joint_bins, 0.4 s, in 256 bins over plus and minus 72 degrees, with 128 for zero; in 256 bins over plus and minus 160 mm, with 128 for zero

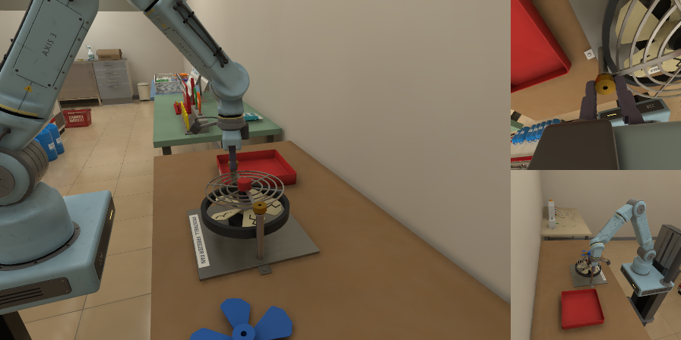R joints -1 28 9 113 -19 47 15, 514 65 140, 0 0 -100, -22 -97 0, 25. Torso joints 522. Base. Camera 356 -621 429, 28 87 -41, 95 -31 -2

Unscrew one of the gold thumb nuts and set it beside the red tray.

146 128 150 132 113 127 52 57 128 128 128 128
